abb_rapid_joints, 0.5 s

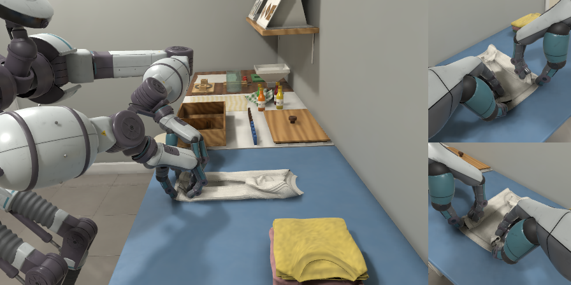R joints 130 65 -103 127 63 -44 54, 653 -140 24, -4 24 -97, 92 40 6, 23, tips 22 36 153, 30 81 154, 6 78 153. L joints 121 40 -94 131 42 -73 96, 637 -35 25, 3 -25 -97, -99 11 -6, 22, tips 22 -36 153, 30 -80 155, 6 -77 154. Torso joints 280. Base. Camera 911 -921 479, -19 91 -37, 98 19 -5
T_ROB_R: MoveAbsJ [130.1,64.7,-103.0,127.4,63.3,-43.9,54.4], vmax, fine, tool0;
T_ROB_R: g_MoveTo 23.1;
T_ROB_R: Set_thumb [21.6,36.0,153.1];
T_ROB_R: Set_index [29.6,81.1,154.2];
T_ROB_R: Set_middle [6.1,77.9,153.0];
T_ROB_L: MoveAbsJ [121.5,40.5,-93.7,130.5,42.0,-72.5,95.7], vmax, fine, tool0;
T_ROB_L: g_MoveTo 21.7;
T_ROB_L: Set_thumb [21.5,-36.4,153.3];
T_ROB_L: Set_index [29.7,-79.6,154.9];
T_ROB_L: Set_middle [6.3,-77.4,153.6];
Set_torso [279.8];
Set_base [0.0,0.0,0.0];

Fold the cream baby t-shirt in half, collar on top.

T_ROB_R: MoveAbsJ [130.0,64.0,-102.9,126.2,64.0,-43.8,53.9], vmax, fine, tool0;
T_ROB_R: g_MoveTo 10.3;
T_ROB_R: Set_thumb [20.9,43.1,153.2];
T_ROB_R: Set_index [29.5,73.3,154.3];
T_ROB_R: Set_middle [6.3,72.2,154.0];
T_ROB_L: MoveAbsJ [121.3,40.5,-93.5,129.4,42.5,-71.9,94.9], vmax, fine, tool0;
T_ROB_L: g_MoveTo 3.4;
T_ROB_L: Set_thumb [21.8,-45.7,153.6];
T_ROB_L: Set_index [29.7,-66.5,155.1];
T_ROB_L: Set_middle [5.8,-69.5,154.5];
